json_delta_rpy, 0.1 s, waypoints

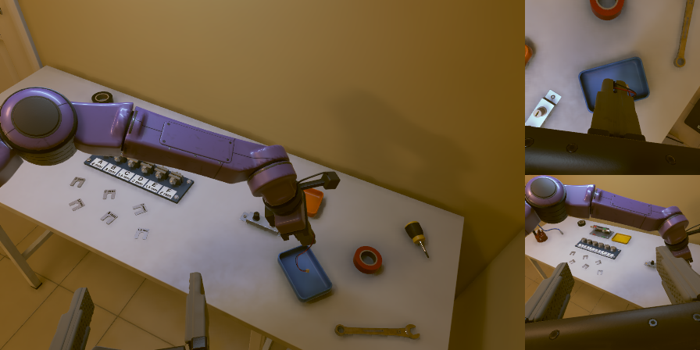R 379 -3 1231, 40 87 -28, 92 -39 8, 94. L 716 118 931, 38 -23 -90, -52 -85 0, 2. Camera 369 -190 1586, 40 55 -73, 85 -52 7

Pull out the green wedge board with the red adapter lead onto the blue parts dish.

{"right": {"position": {"x": -0.3, "y": 0.2, "z": 0.2}}, "left": {"position": {"x": -0.3, "y": 0.8, "z": 0.6}, "rotation": {"roll": 0.0, "pitch": -0.1, "yaw": -0.9}, "grip": 0.00}}
